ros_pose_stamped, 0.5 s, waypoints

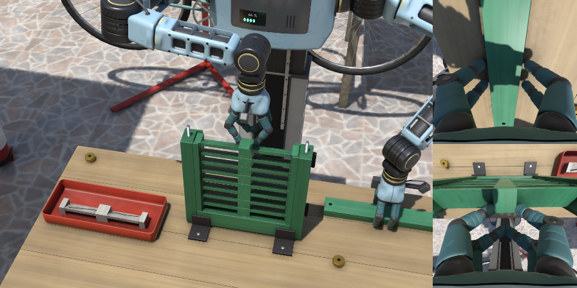R 398 4 1062, 3 0 -100, 1 -100 0, 25, tips 18 -20 130, 19 21 131, -19 5 126, -19 -5 126. L 329 358 784, 0 -1 -100, 100 1 0, 56, tips 18 36 131, 19 -36 131, -19 -36 131, -19 36 131. Base. Camera 1379 158 1987, -70 -17 -69, -22 98 -2
right_pose: {position: {x: 0.3984, y: 0.0043, z: 1.0618}, orientation: {x: 1.000, y: 0.003, z: 0.016, w: 0.001}}
right_gripper: {position: 0.0253}
right_thumb: {thumb_x: 0.0184, thumb_y: -0.0202, thumb_z: 0.1303}
right_index: {index_x: 0.0186, index_y: 0.0212, index_z: 0.1307}
right_middle: {middle_x: -0.0186, middle_y: 0.0050, middle_z: 0.1258}
right_ring: {ring_x: -0.0186, ring_y: -0.0053, ring_z: 0.1263}
left_pose: {position: {x: 0.3290, y: 0.3579, z: 0.7835}, orientation: {x: 0.702, y: 0.712, z: -0.004, w: 0.003}}
left_gripper: {position: 0.0562}
left_thumb: {thumb_x: 0.0183, thumb_y: 0.0362, thumb_z: 0.1315}
left_index: {index_x: 0.0186, index_y: -0.0362, index_z: 0.1312}
left_middle: {middle_x: -0.0186, middle_y: -0.0360, middle_z: 0.1309}
left_ring: {ring_x: -0.0186, ring_y: 0.0364, ring_z: 0.1309}
base: {forward: 0.0000, left: 0.0000, turn_left: 0.000}

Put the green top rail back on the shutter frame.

right_pose: {position: {x: 0.3984, y: 0.0043, z: 1.0617}, orientation: {x: 1.000, y: 0.003, z: 0.018, w: 0.000}}
right_gripper: {position: 0.0107}
right_thumb: {thumb_x: 0.0184, thumb_y: -0.0082, thumb_z: 0.1263}
right_index: {index_x: 0.0181, index_y: 0.0022, index_z: 0.1232}
right_middle: {middle_x: -0.0186, middle_y: -0.0045, middle_z: 0.1203}
right_ring: {ring_x: -0.0186, ring_y: 0.0042, ring_z: 0.1208}
left_pose: {position: {x: 0.3285, y: 0.3583, z: 0.7794}, orientation: {x: 0.705, y: 0.709, z: 0.001, w: 0.000}}
left_gripper: {position: 0.0468}
left_thumb: {thumb_x: 0.0183, thumb_y: 0.0322, thumb_z: 0.1315}
left_index: {index_x: 0.0186, index_y: -0.0317, index_z: 0.1312}
left_middle: {middle_x: -0.0186, middle_y: -0.0315, middle_z: 0.1309}
left_ring: {ring_x: -0.0186, ring_y: 0.0319, ring_z: 0.1309}
base: {forward: -0.0009, left: 0.0000, turn_left: 0.000}
